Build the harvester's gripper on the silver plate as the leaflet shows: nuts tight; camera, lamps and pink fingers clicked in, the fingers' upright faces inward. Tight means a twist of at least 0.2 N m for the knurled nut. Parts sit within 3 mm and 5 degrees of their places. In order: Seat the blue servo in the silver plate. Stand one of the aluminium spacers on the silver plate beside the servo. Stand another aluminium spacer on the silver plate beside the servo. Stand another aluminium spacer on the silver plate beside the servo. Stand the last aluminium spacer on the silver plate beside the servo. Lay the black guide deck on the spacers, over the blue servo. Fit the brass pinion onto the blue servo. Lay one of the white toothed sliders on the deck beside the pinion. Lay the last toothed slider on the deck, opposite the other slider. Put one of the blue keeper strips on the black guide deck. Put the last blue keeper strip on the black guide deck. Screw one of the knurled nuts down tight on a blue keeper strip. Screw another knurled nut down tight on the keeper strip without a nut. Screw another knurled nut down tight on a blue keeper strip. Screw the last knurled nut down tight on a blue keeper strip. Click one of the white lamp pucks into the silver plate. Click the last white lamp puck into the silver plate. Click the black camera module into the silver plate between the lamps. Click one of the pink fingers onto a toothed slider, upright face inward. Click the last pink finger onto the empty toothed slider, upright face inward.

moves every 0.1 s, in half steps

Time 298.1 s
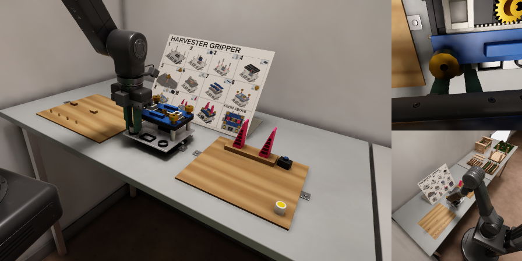C529 R463592411500600500586500449021e430452382

R501510498
R499514498
R499516498
hold
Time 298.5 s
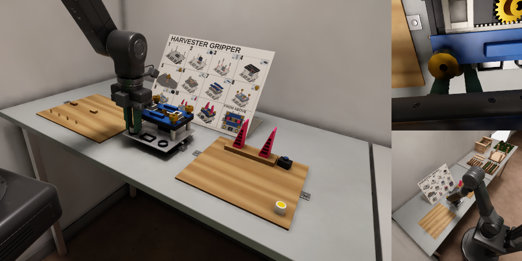C529 R463592411501600501586500449021e430452382

R498510499
R498504499
R498500499
R498496499
hold
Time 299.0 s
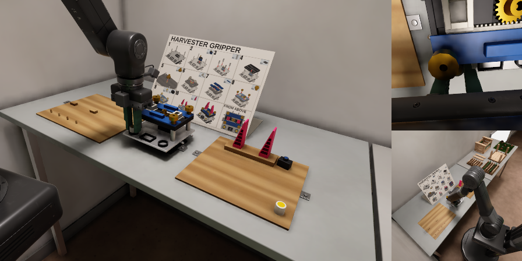C529 R463592411501600500586500449021e430452382

hold
R499498498
hold
hold
hold
R498498499500500500510
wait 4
